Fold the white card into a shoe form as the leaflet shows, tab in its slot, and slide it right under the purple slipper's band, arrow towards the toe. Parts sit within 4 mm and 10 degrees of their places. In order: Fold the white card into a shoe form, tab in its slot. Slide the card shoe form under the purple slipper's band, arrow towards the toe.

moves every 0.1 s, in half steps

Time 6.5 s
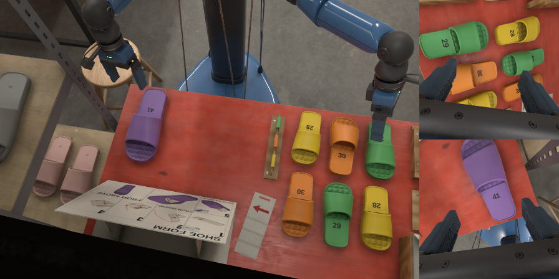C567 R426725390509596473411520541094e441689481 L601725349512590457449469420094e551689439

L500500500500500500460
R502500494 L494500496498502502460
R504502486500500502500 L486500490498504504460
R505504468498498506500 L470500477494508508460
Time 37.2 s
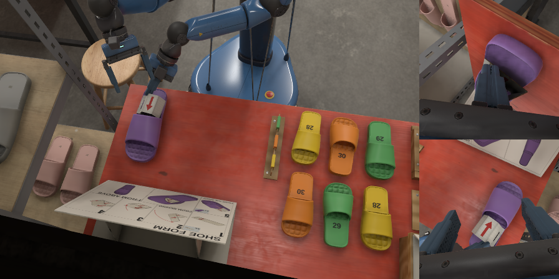C567 R433720385522576438410491457094e451721479 L431763402446566448584550476000e538722459

L504502491500498500500
L502500493500494500500
L499498494500490500500
L495498495498490500500
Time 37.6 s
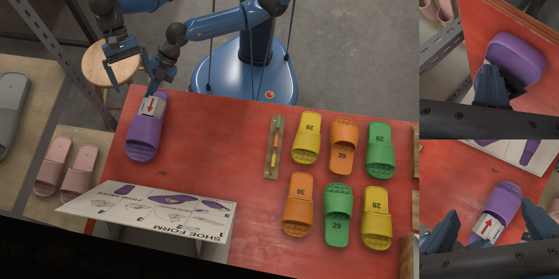C567 R433720385522576438410491457094e451721479 L431763400449566445585550481000e537721458

L493498496498490500500
L493500496500490500500
L494500493500492500500
L496500493500496500500
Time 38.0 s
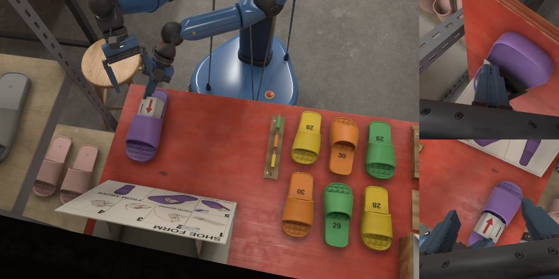C567 R433720385522576438410491457094e451721479 L429763399452566442586550486000e534720458

L499500494
hold
hold
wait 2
L499500496
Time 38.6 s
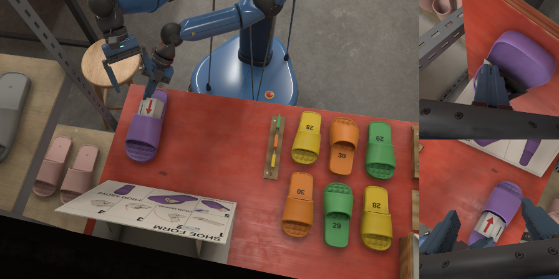C567 R433720385522576438410491457094e451721479 L429763398452566442586550486000e533720458

L499500488
L497502480500502500500
L496502474
L497500470500502500500
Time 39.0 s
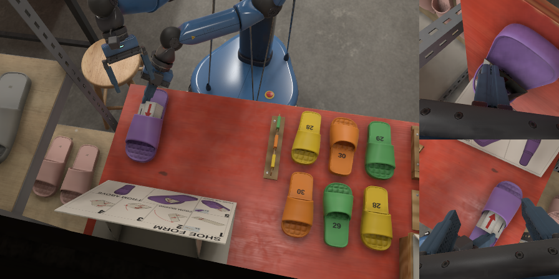C567 R433720385522576438410491457094e451721479 L428763394452566442585550485000e532719456

L496502468
L494502466500502500500
L493502465
L494504466498500500500
